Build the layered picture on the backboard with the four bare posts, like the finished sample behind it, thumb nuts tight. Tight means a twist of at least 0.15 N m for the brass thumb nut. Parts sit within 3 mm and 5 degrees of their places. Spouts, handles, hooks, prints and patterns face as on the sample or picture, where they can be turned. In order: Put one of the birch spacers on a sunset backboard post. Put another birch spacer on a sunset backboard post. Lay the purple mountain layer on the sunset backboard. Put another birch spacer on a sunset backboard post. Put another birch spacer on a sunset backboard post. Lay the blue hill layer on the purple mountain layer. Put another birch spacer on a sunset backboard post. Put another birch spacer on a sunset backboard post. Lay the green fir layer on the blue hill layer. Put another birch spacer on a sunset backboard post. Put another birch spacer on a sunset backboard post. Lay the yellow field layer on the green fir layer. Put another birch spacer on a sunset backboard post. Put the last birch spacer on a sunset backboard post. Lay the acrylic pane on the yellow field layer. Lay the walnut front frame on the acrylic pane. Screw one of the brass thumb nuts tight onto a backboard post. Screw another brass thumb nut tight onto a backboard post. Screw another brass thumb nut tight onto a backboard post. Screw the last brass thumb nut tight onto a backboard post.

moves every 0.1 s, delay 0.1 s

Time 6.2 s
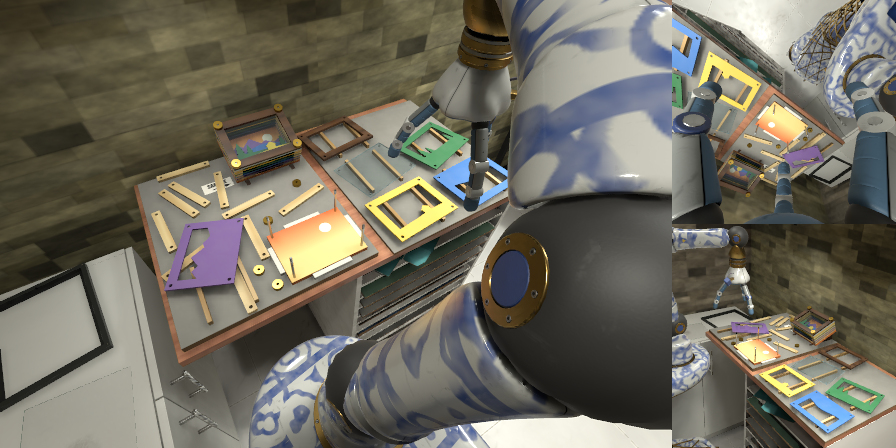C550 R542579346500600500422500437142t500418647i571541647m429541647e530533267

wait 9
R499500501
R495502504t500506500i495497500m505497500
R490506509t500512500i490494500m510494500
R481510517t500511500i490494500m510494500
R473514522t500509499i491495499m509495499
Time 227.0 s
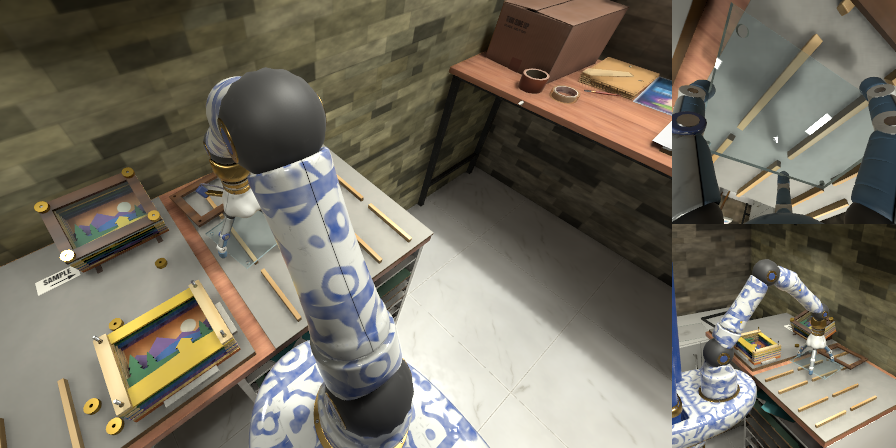C550 R450652370501600500565499576142t500413643i580546640m419546639e486542313

R485470467500503500500
R484469464500503500500
R483473462500503500500
R482478460500503500500
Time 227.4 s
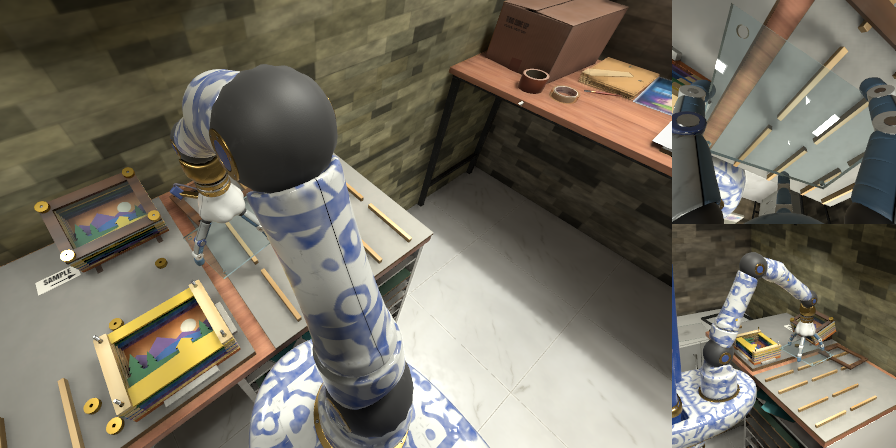C550 R443639356501600501568499573142t500413643i580546640m419547639e490536300

R481486458499503500500
R481493455499504499500
R480496454500504499500
R480496454500503500500
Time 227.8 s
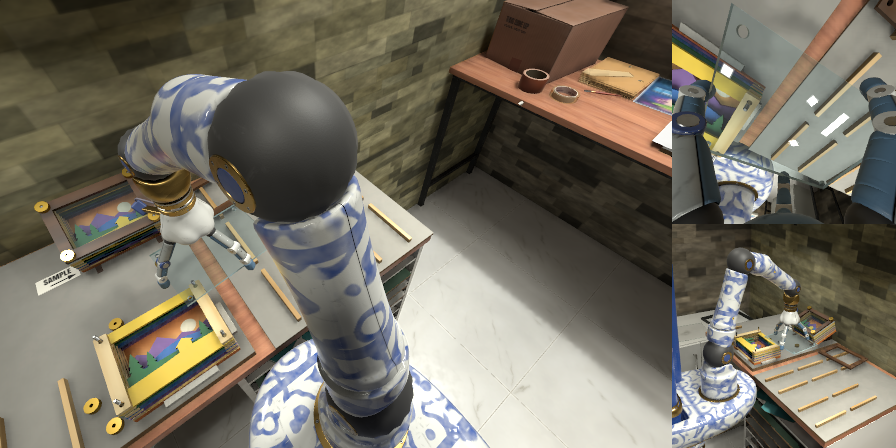C550 R435634337502600501572498569142t500413643i580546640m419547639e492533292

R480498454499504500500
R480499455499504500500
R480502455500503500500
R482506457500503500500
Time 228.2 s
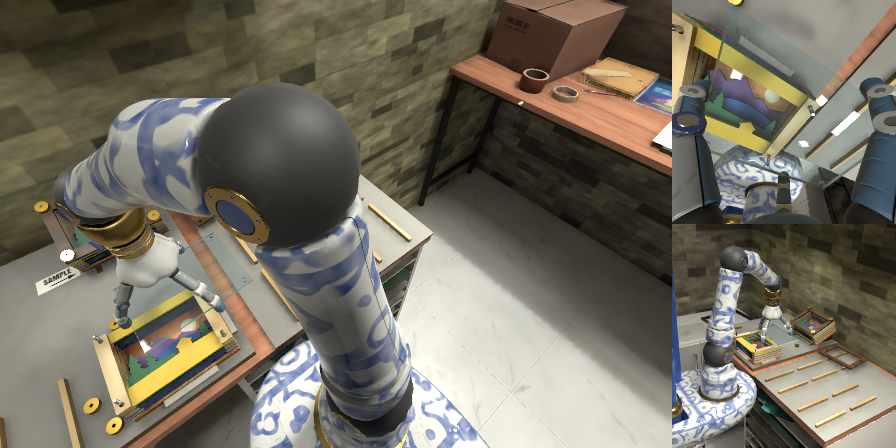C550 R426634316502600501576498565142t500413643i580546640m419547639e491533287

R486510466499503501500
R490511476499502501500i489497505
R495508486
R498504495
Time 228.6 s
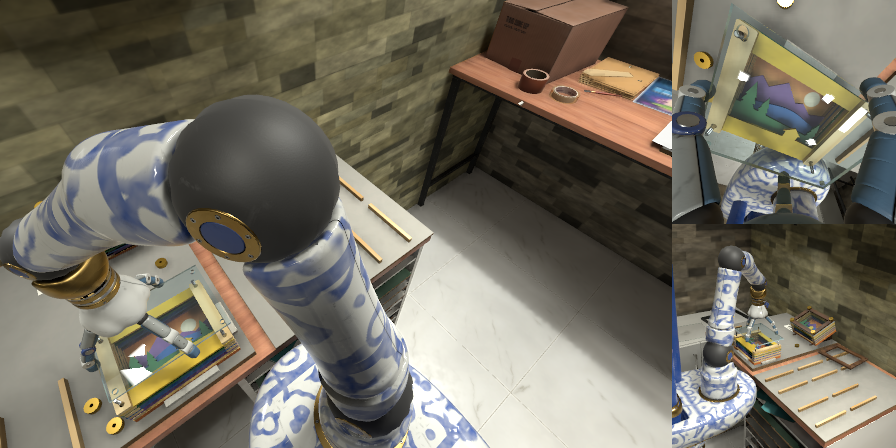C550 R420638303502600501578498562142t500414643i580546640m419547639e488534286

R500501500500500500500
hold
R500499500
hold
hold
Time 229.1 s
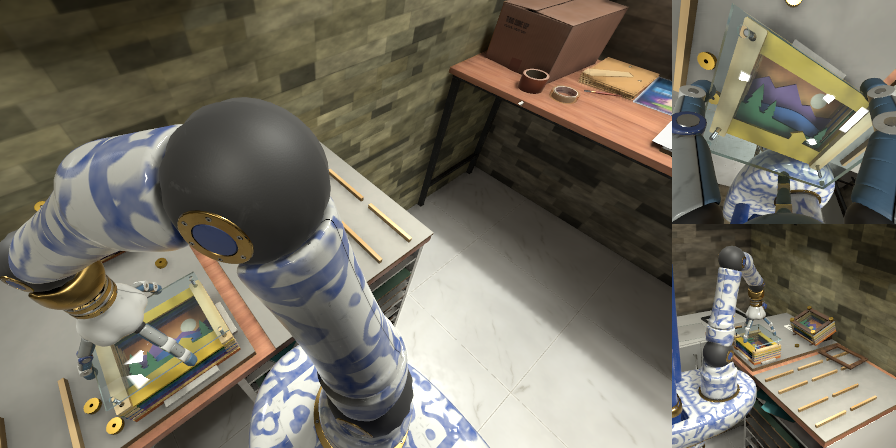C550 R420639302501600501578498562142t500414643i580547640m419547639e488534286

hold
R500501500
R501502500
R501504500
R500507501m512497505
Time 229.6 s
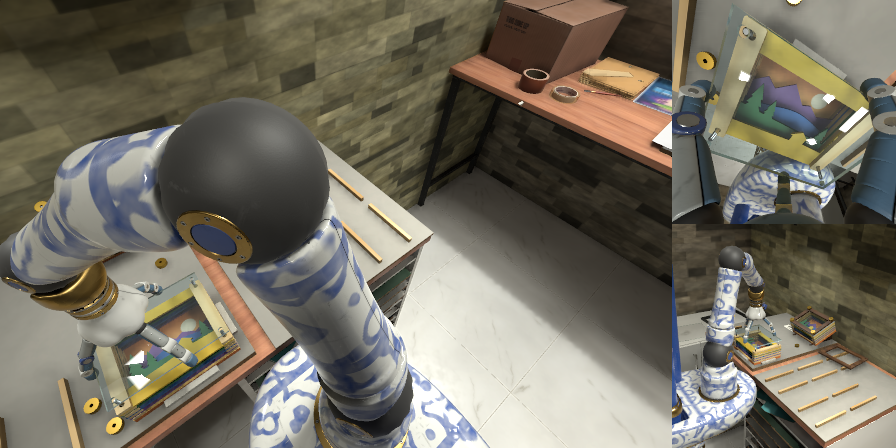C550 R420640302501600501578498562142t500414643i580547640m419547639e487534287

R500510500
R500511500
R500510500
R501506500
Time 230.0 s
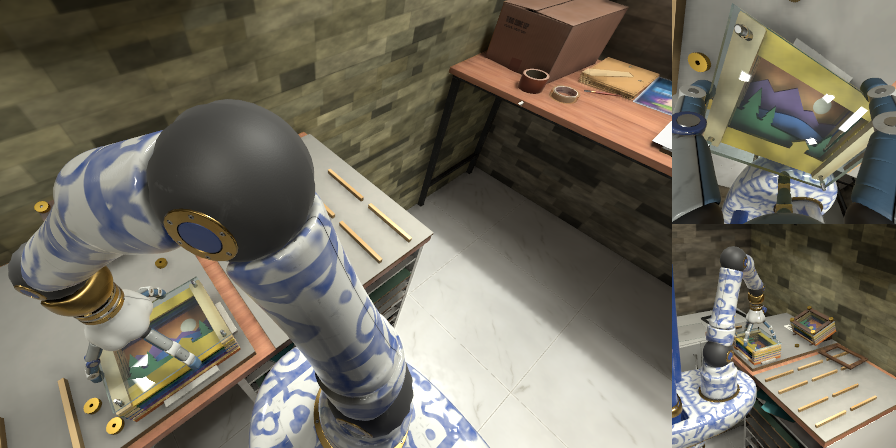C550 R420645302502600501578498562142t500414643i580547640m419547639e485535288

R500502500
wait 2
R501500500t500502501i495498503m505498503
R501499500t500499500i500500501m500500501
Rt500499499i501500499m499500499
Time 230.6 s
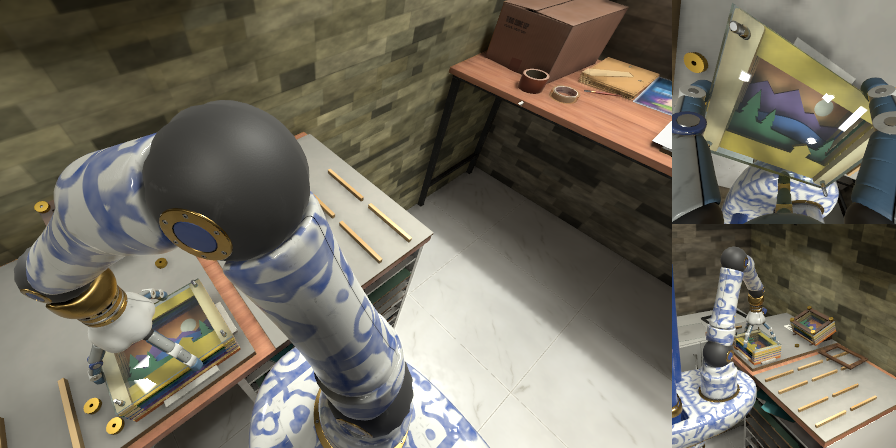C550 R420645302501600501578498562142t500413643i581547640m418547639e484535288

R500498500
R500496500
R500493500i499500500
R500488500
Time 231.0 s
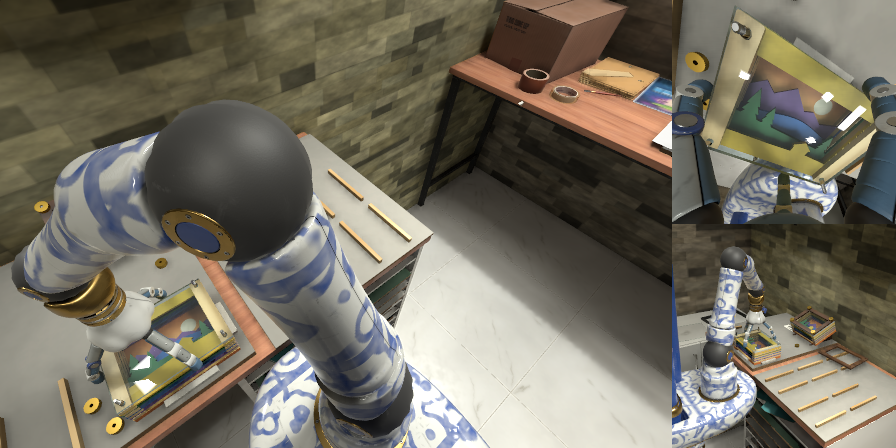C550 R420644302501600501578498562142t500413642i581547639m418547638e485535287

R500484500t500497499m501500501
R500485500499500500500t500495498
R501488500t500495498m501500502
R500493501500500500500
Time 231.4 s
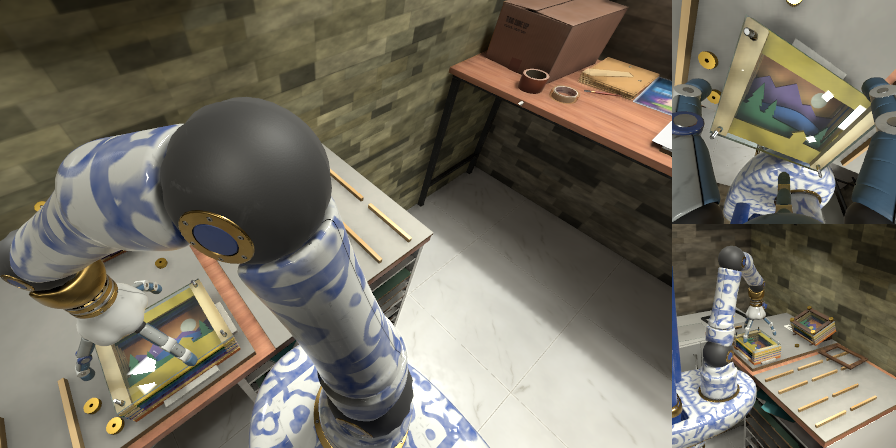C550 R420638302501600500578499562142t500409641i581547639m419547639e488534286

Rt500498499
hold
hold
R501498507t500497498i502501499m498501498
R501497516500499500500t500494495i505503496m495503495
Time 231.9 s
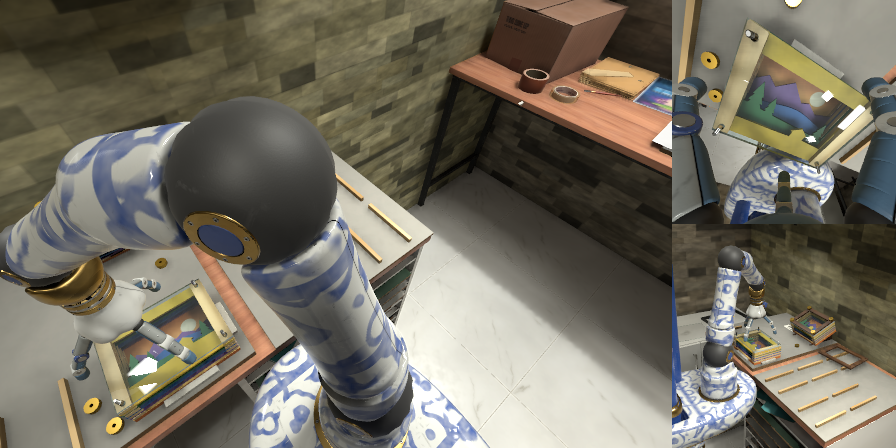C550 R420637303501600501578499562142t500407640i581547639m419547640e489534287

R503497529
R507497540500498500500
R511500546500497500500
R514504548500498500500
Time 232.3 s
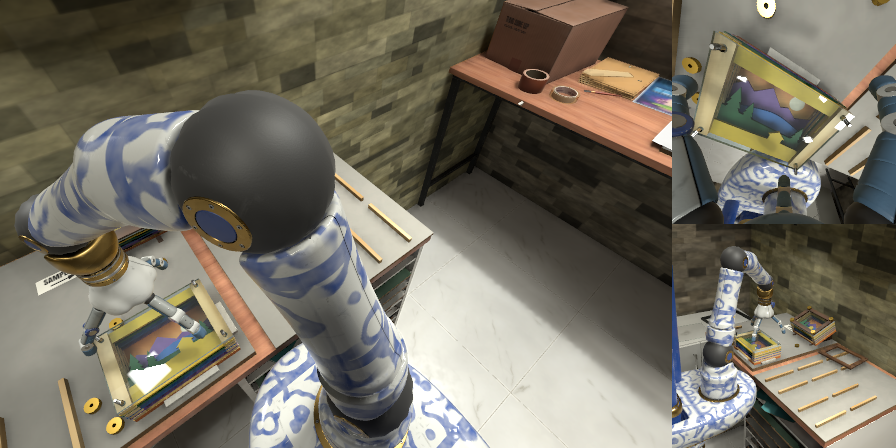C550 R423636317501600500577499564142t500401635i585550636m414550635e488534290

R517506549500498500500
R519506548501497500500
R519507547501498500500
R518508547501498500500
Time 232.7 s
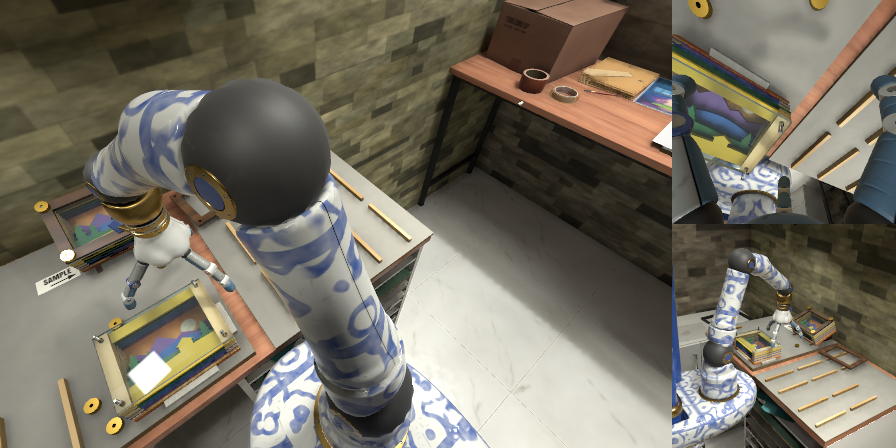C550 R430638338501600500574499567142t500401635i586550635m414550635e487536298

R518509548500498500500
R516509549500498501500
R512510549501497501500
R508510549501497500500e494515531
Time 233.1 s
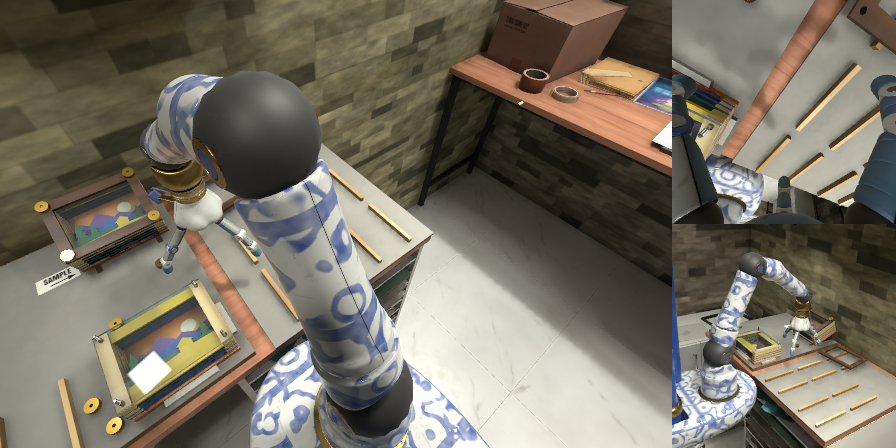C550 R437643360500600499572500569142t500401635i586550635m414550635e484541309

R502511549501498500500
R496511550501498500500
R488510548
R481510546
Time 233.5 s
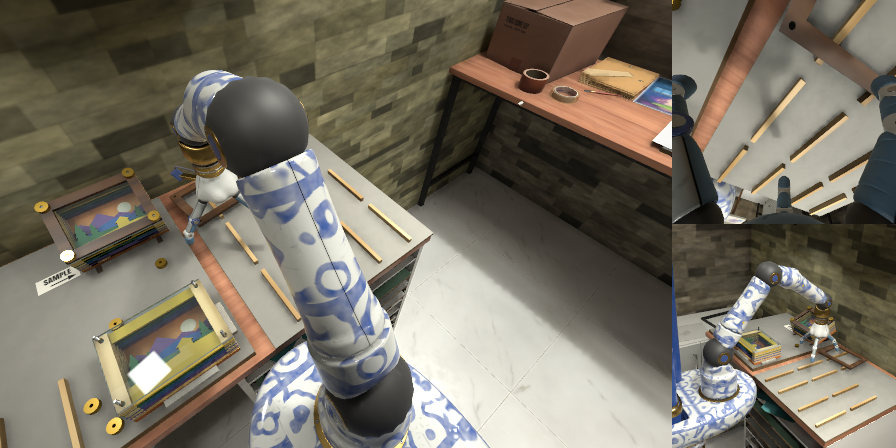C550 R438647382501600499569500572142t500401635i586550635m414550635e479551324

R474510542
R468509539
R465508534
R465509529
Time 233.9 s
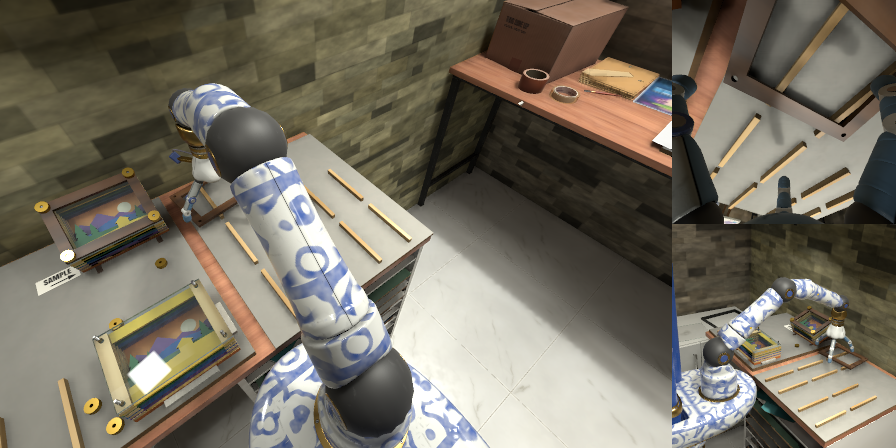C550 R426652400501600499569500572142t500401635i586550635m414550635e469571337

R472508519
R481506511
R491502505
R497500501
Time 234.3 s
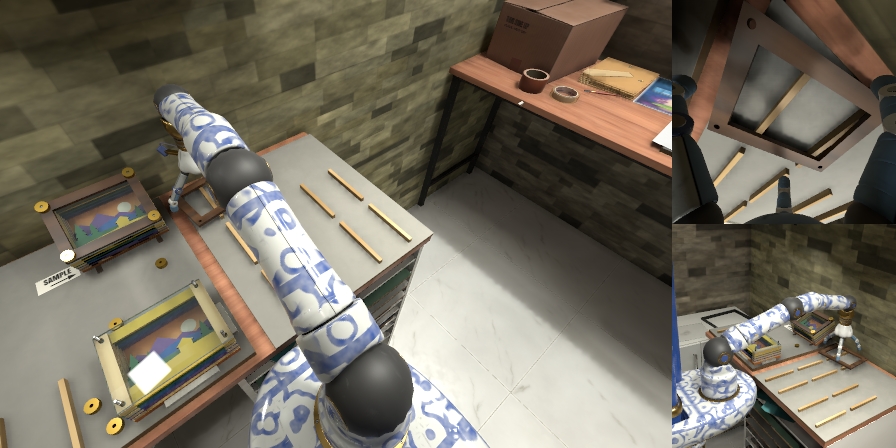C550 R416655408501600500569499572142t500401635i586550635m414550635e463588343

hold
hold
hold
hold
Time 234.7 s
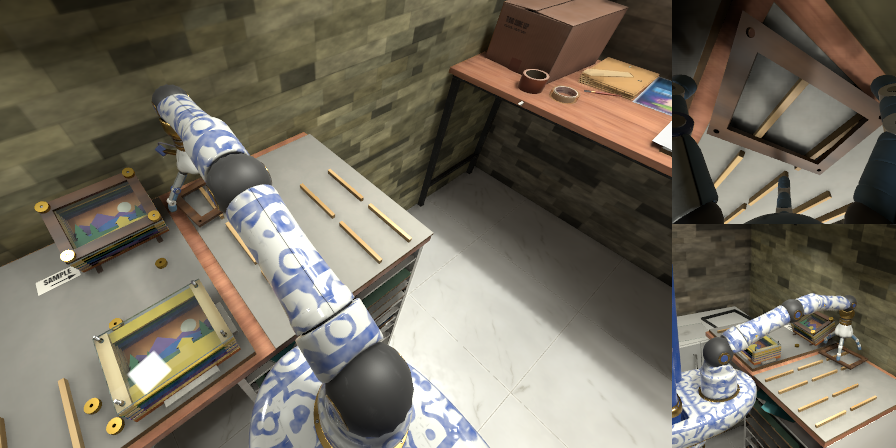C550 R416655408501600500569499572142t500401635i586550635m414550635e463587342

R499503500500499500500
R499507500
R500512500
R500513500500500501500
R500510500
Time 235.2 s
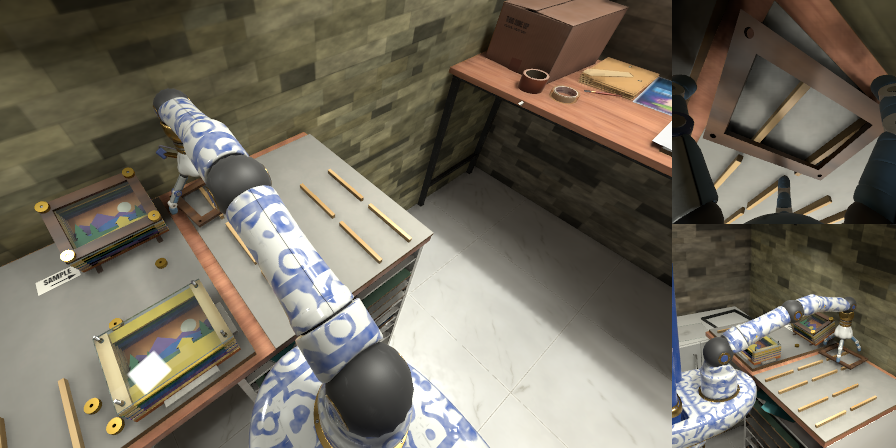C550 R415659408501600500569499573142t500401635i586550635m414550635e463588343

R500506500
hold
hold
Rt500502502i498498502m502498502
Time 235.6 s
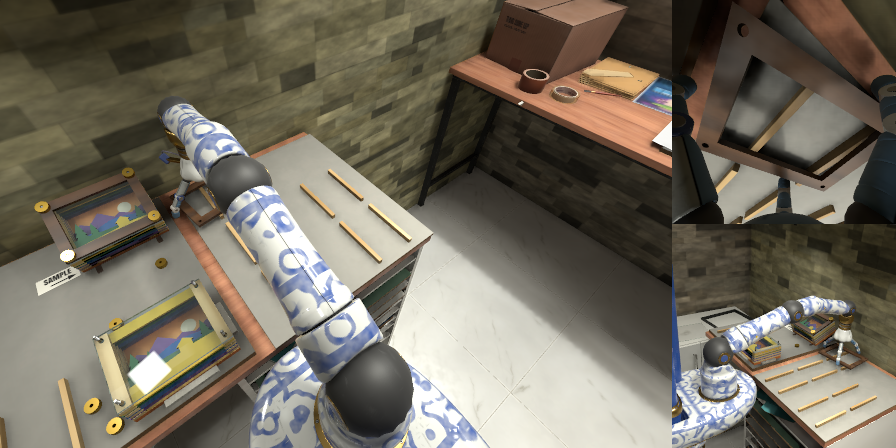C550 R415661408500600500569500573142t500401635i586550635m414550635e463588343

Rt500508506i493496506m507496506
Rt500512508i490494508m510494508
Rt500502501i497498502m503498502
Rt500501500i496498502m505498502
Rt500502500i492496504m509496504
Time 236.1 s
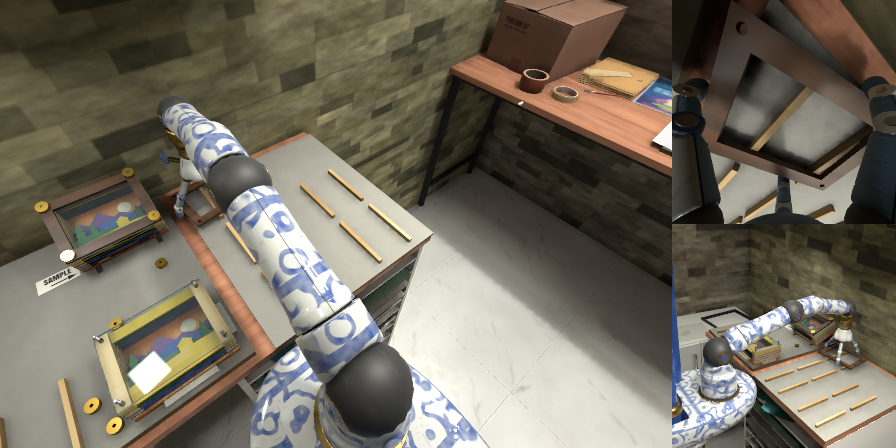C550 R415661408500600500569500573142t500408640i582546639m418546639e463588343

Ri491496505
Ri491496504
Rt500502501
Rm509497504
hold
R500499500
R500496500
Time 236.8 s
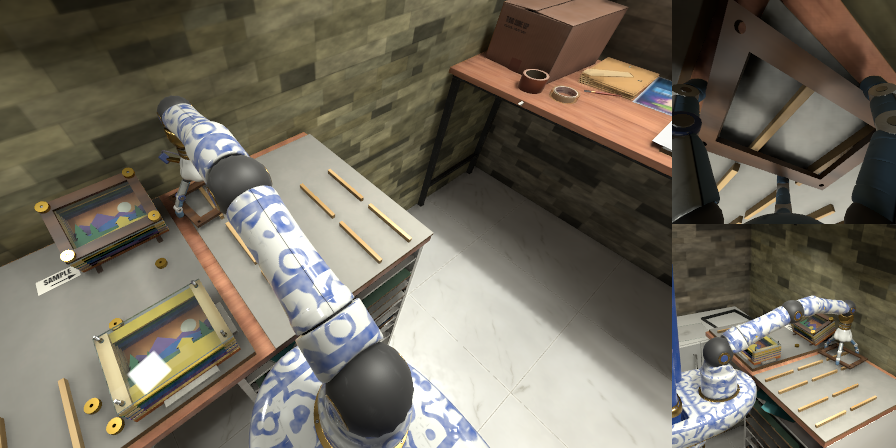C550 R415661408500600500569500573142t500410641i581544640m419545640e463588343

R500490500
R500486500
R500487500
R500489500
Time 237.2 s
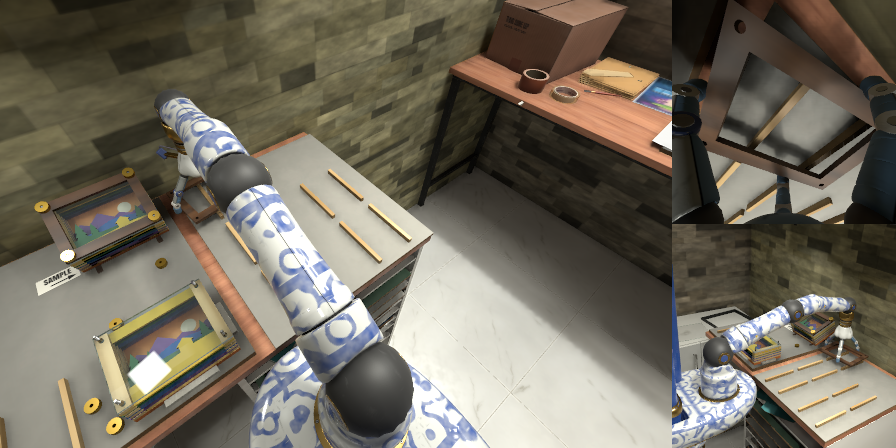C550 R415656408500600500569500573142t500410641i581544640m419545640e463587342

Ri491498504
hold
hold
R500491499
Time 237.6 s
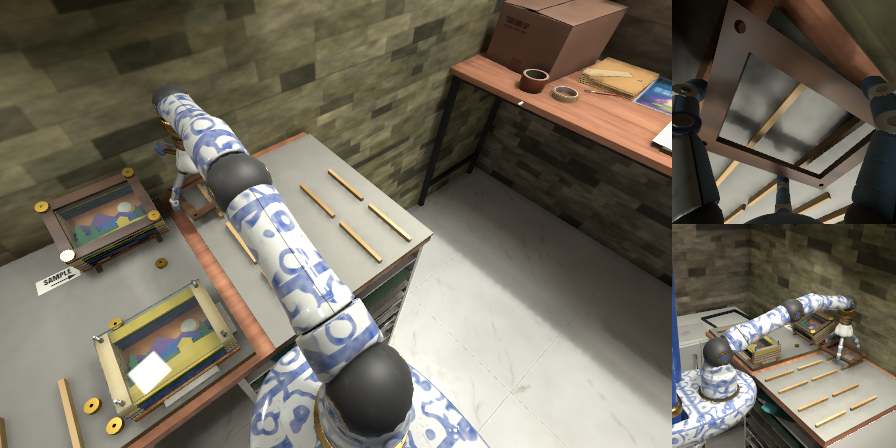C550 R415655408500600500569500573142t500410641i581544640m419545640e463587342

R500481498
R501467496
R501456493
R501450488
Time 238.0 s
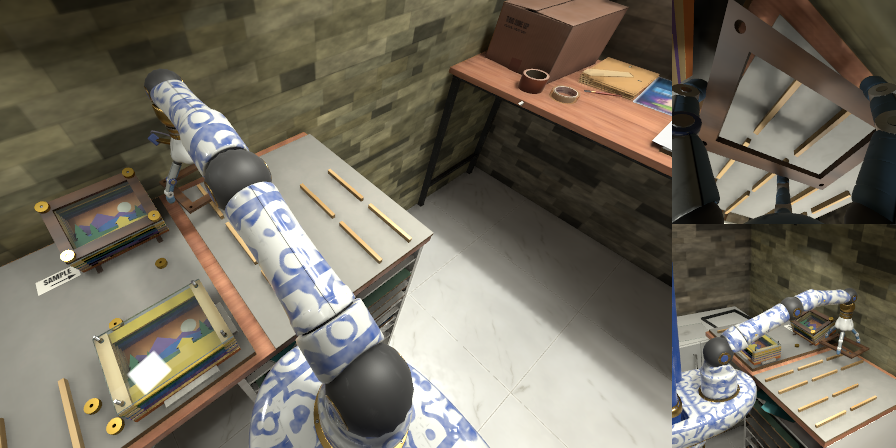C550 R415641406500600500569500573142t500410641i581545640m419545640e464583341

R501452482499501500500m508498504
R502459472
R502469463500501499500
R503482454500502499500
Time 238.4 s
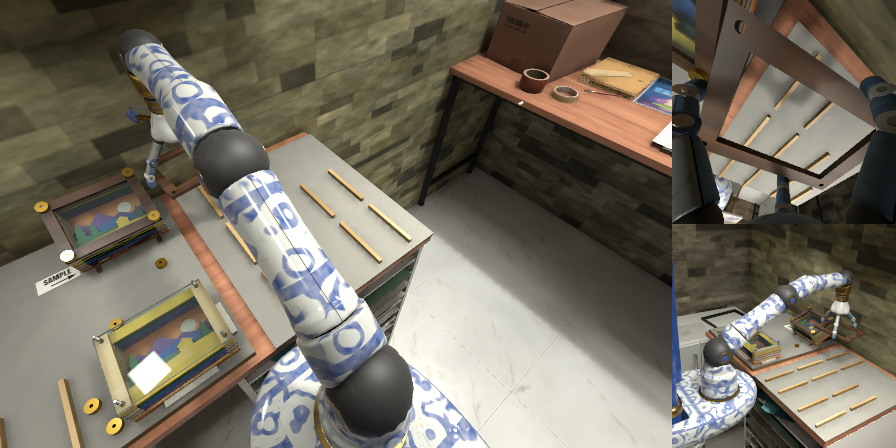C550 R416623395500600500570500572142t500410641i581545640m419545640e467566331

R503496448
R504504446499502500500m509498504
R504507446499502500500
R503509446499502499500
